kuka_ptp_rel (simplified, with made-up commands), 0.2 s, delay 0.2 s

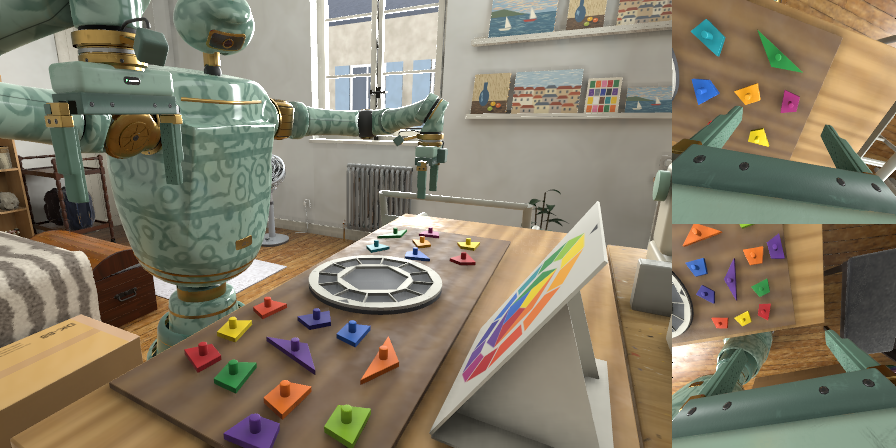R joints 163 85 -125 116 163 -144 90, 369 -428 1072, 0 0 -100, 0 -100 0, 110. L joints 92 62 -75 100 128 -121 79, 506 355 942, 0 0 -100, 0 100 0, 110. Torso joints 254. Base. Camera 782 -724 1143, -44 86 -26, 89 46 -1

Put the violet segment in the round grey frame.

R: PTP_REL {A1 -3.60, A2 -0.91, A3 0.32, A4 -1.20, A5 -5.68, A6 5.59, A7 -3.85}
R: GRIP(76.3)
L: PTP_REL {A1 -1.90, A2 -0.09, A3 0.32, A4 -0.65, A5 -2.23, A6 1.83, A7 -1.77}
L: GRIP(75.7)
